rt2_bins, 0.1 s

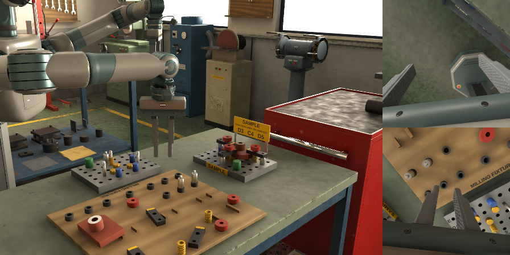R 656 -342 118, -1 1 -100, -100 -9 1, 30. L 556 259 273, 0 0 -100, 0 -100 0, 128. Base. Camera 784 -1407 540, -4 95 -31, 100 5 1

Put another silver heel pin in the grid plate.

0 140 120 123 128 126 125 196 128 128 128 128 128 128 0 128 128 128
